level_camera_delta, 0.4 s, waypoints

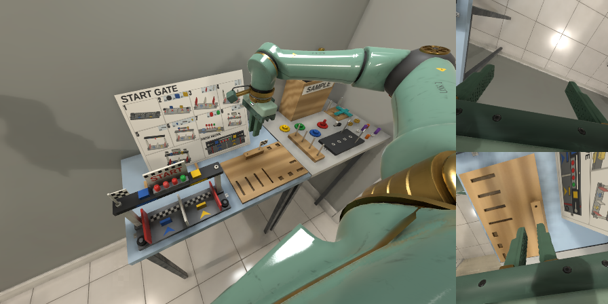R 88 370 432, -3 100 -1, -44 0 90, 17. L -498 284 37, 0 100 0, -81 0 -58, 110. Base. Camera 532, 0 74 67, 100 0 0

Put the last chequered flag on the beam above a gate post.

R553550539500500499500 L500500500500500500500
